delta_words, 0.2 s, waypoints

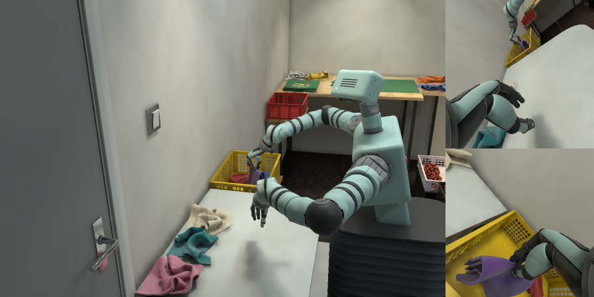R 117 823 1846, 0 100 0, -97 0 23, 3, tips 3 23 104, 18 36 103, 3 41 106. L 103 785 1317, -1 100 6, 31 6 -95, 34, tips 13 -16 105, 18 -62 105, 3 -62 105. Base. Camera 997, -1 36 93, 100 3 0

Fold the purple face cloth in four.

R left 2 down 16 away 1 tipaway 0 close 3t511526492i498489494m501491494 L right 0t500500500i500500500m500500500 B500500500
